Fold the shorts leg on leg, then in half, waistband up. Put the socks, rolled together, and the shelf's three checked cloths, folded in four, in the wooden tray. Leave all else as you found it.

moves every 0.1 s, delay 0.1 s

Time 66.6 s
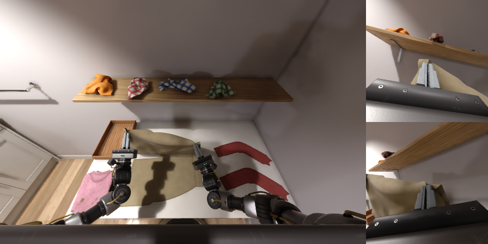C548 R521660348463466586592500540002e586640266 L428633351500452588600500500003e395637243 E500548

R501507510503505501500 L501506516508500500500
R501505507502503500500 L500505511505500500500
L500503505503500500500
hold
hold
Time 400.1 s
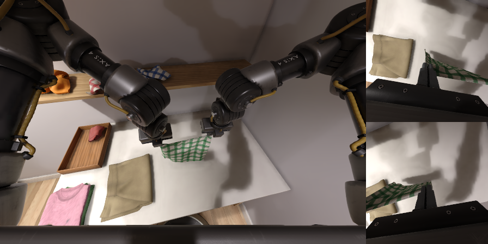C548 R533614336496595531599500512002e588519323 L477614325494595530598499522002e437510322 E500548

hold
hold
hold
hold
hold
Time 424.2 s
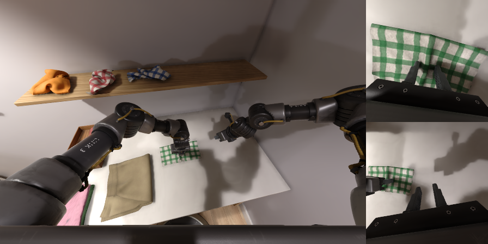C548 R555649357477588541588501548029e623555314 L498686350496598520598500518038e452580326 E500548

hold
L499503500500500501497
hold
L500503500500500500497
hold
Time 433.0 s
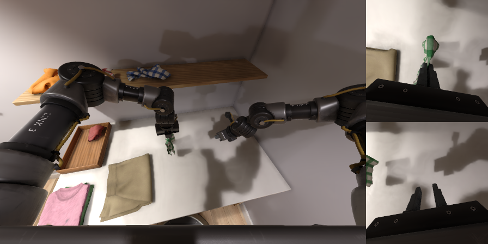C548 R555648357477588541588501548029e623554313 L481643352496598520598500519003e431548331 E500548

L475498503
L476499503
L476499503
L476499503
L476499502
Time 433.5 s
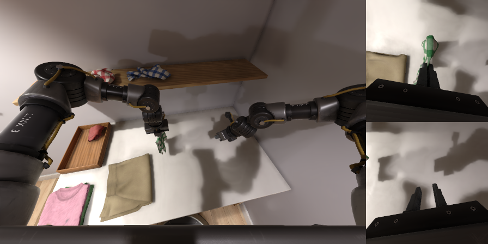C548 R555648357477588541588501548029e623554313 L467642354496598520598500519003e416547329 E500548

L475499502
L475499502500500501500
L476499502e482494494
L477499502
L476500502
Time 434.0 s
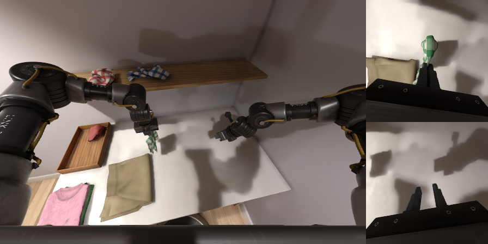C548 R555648357477588541588501548029e623554313 L454642355496598520598500519003e405546326 E500548

L476500501
L475500501
L475500501
L476500501
L476500501
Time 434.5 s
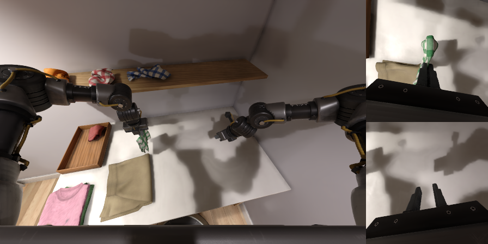C548 R555648357477588541588501548029e623554313 L441642356496598520598500519003e394546321 E500548

L476500501
L475500501
L475500501
L476501502
L476501501
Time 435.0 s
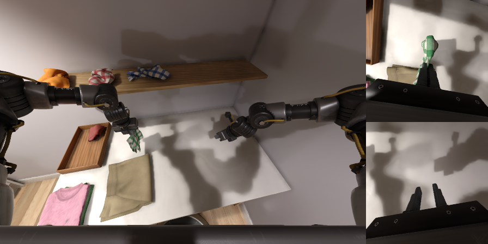C548 R555648357477588541588501548029e623554313 L429642356496598520598500519003e386546316 E500548

L476501501e485498489
L476501500e486498489
L475502500e485499488
L476502499
L476501499
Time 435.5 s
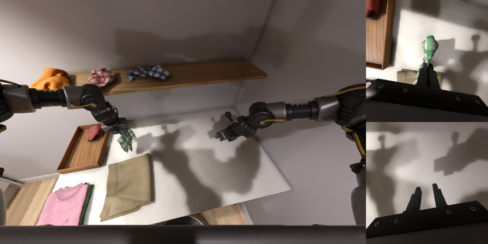C548 R555648357477588541588501548029e623554313 L414643357496598520598500519003e376546308 E500548

L476502499
L476502499
L477503497
L477503497501500499500
L477503497
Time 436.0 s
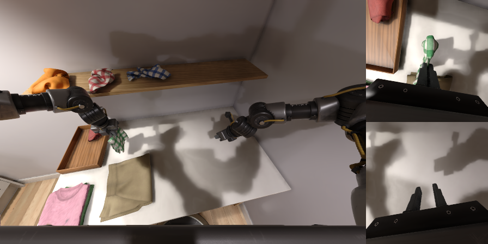C548 R555648357477588541588501548029e623554313 L403644356496598520598500519003e370547303 E500548

L477505496500500498500
L478507496500500498500
L478508497
L478508497501500499500
L479508496501500498500
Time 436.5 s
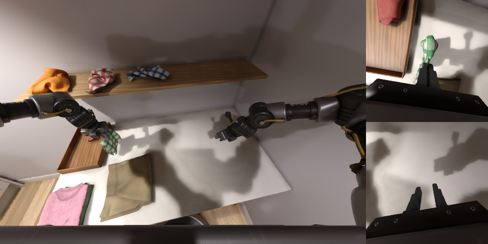C548 R555648357477588541588501548029e623554313 L390648354499598521598497519003e363549295 E500548

L483507496
L488505497500500499500
L494502499
hold
hold
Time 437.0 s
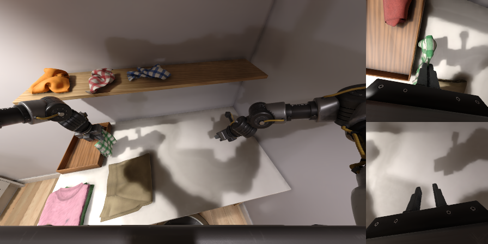C548 R555648357477588541588501548029e623554313 L384650353501598521598495519003e359552291 E500548

hold
hold
hold
hold
L500500500
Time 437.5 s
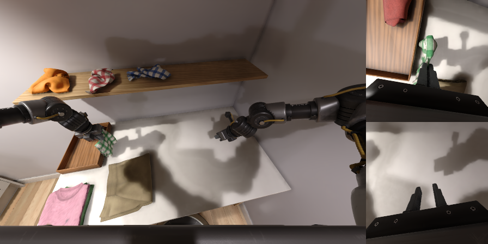C548 R555648357477588541588501548029e623554313 L384650353501598521598495519003e359551291 E500548

hold
hold
hold
hold
hold
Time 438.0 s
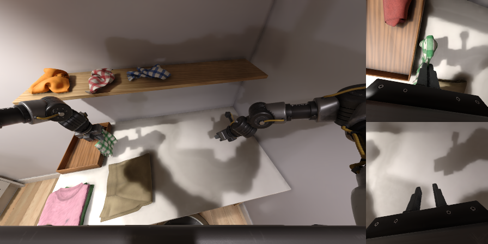C548 R555648357477588541588501548029e623554313 L384650353501598521598495519003e359552291 E500548

hold
hold
hold
hold
hold
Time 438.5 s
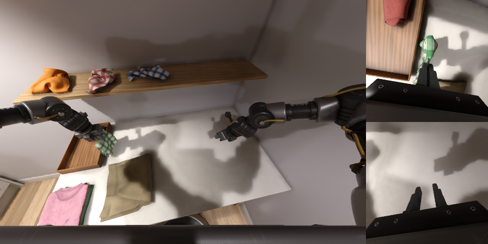C548 R555648357477588541588501548029e623554313 L384650353501598521598495519003e359552291 E500548

hold
hold
hold
hold
hold
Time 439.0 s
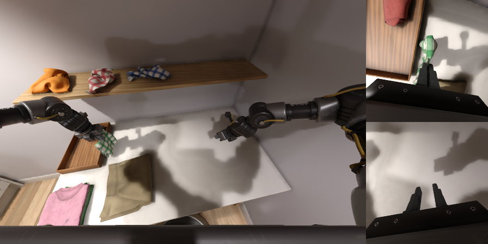C548 R555648357477588541588501548029e623554313 L384650353501598521598495519003e359552291 E500548

hold
hold
L497500499500500499500
L494501498
L491502497501500498500e496497493
L489502497501500498500e494498492
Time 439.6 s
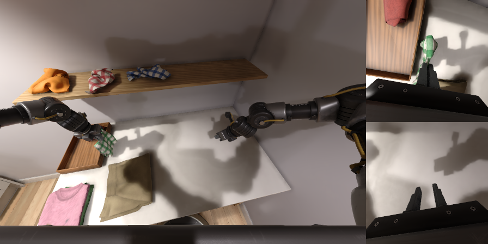C548 R555648357477588541588501548029e623554313 L382651353501598521598494519003e359552290 E500548

L488502497501500498500
L489503496500500498500
L488503496500500497500
L488503496
L489503496501500498500
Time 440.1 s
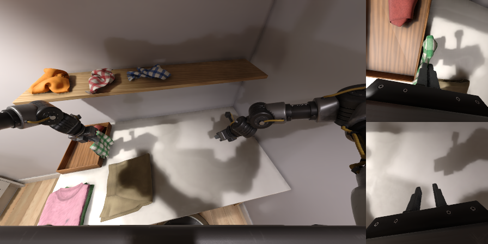C548 R555648357477588541588501548029e623554313 L376652351506597522598490519003e356552285 E500548

L488503496501500497500
L488503496501500497500
L489503497501500497500
L488503496
L488503496500500498500
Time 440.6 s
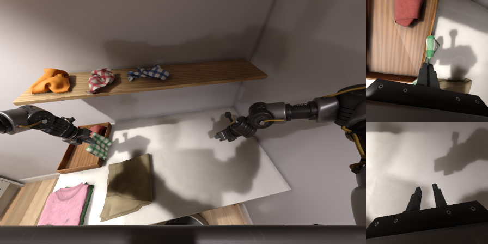C548 R555648357477588541588501548029e623554313 L369654349511597524597485519003e353554280 E500548

L489504497500500497500
L489504497501500497500
L489505497501500497500
L490505497501500497500
L490506497501500496500
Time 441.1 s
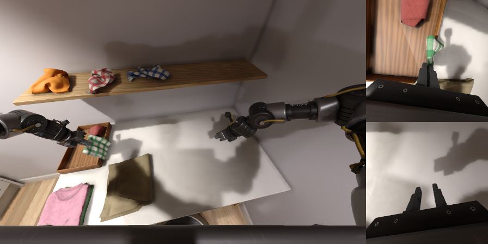C548 R555648357477588541588501548029e623554313 L363657347516596524596479519003e352556277 E500548

L490506497501500496500
L490507497501500497500
L490507497500500497500
L491508497500500496500
L491508498501500496500
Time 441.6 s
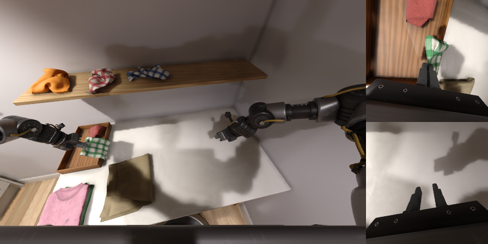C548 R555648357477588541588501548029e623554313 L358660346521594525595474518003e351558277 E500548

L491508498501500497500
L491507497501500497500
L491507497501500496500
L491507497501500496500
L491508498501500496500
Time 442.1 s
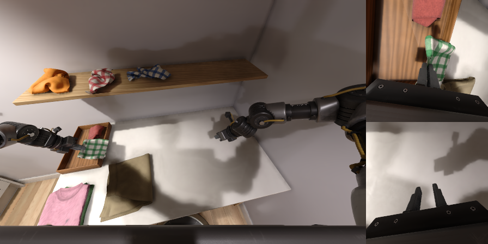C548 R555648357477588541588501548029e623554313 L353665344529592527592466518003e352563277 E500548

L491508498501500497500
L491508498501500497500
L491508497501500496500
L491508497501499496500
L491507498501499497500
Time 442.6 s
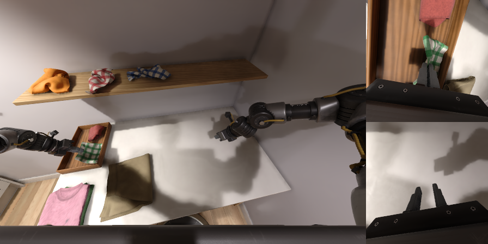C548 R555648357477588541588501548029e623554313 L348669343534590528590460517003e353567278 E500548

L491507498501500497500
L491508498500500497500
L491508498500500497500
L490508498501500497500
L490508498501500496500
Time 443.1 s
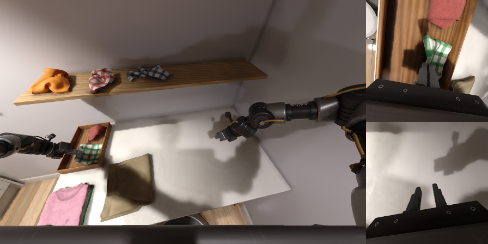C548 R555648357477588541588501548029e623554313 L343673342540587529587454517003e357576281 E500548

L491508497501500497500
L494506498501500498500
L495504499
L498502499500500499500
hold
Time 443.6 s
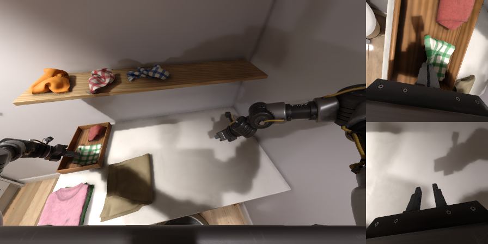C548 R555648357477588541588501548029e623554313 L339677341544585530585450516003e361584283 E500548

hold
L500500500
hold
hold
hold
L499502500501499500500
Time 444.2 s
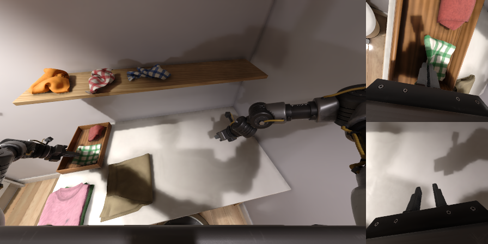C548 R555648357477588541588501548029e623554313 L339677341544585530585450516003e361584284 E500548

L497504499501499501500
L496504499502499502500
L497504499502499502523
L497502499
L498499499
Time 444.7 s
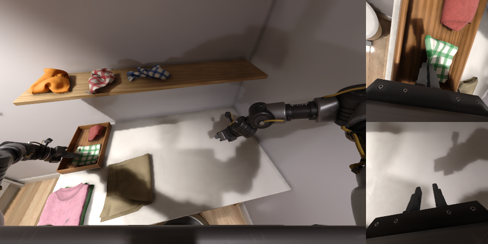C548 R555648357477588541588501548029e623554313 L337679341542585533586452517012e361585282 E500548

L499498500
L499498500
L497496499501500501500
L493491497501499503500
L490486495501499504500
